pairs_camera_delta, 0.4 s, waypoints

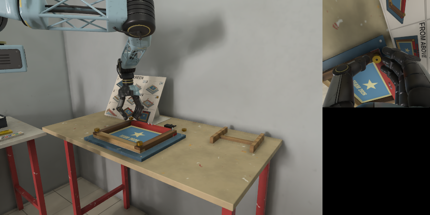R -172 44 1313, 5 97 25, 91 -15 40, 32, tips 0 -29 176, 30 24 178, 0 27 179, -30 25 178. Camera 433, -2 -97 -25

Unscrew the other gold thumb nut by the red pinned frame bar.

position x=+0 y=-1 z=+1 rotation rx=+0.9 ry=+38.3 rz=+9.4 grip=-1 thumb thumb_x=+0 thumb_y=+0 thumb_z=+0 index index_x=+0 index_y=+1 index_z=+0 middle middle_x=+0 middle_y=-1 middle_z=-1 ring ring_x=+0 ring_y=+1 ring_z=+0
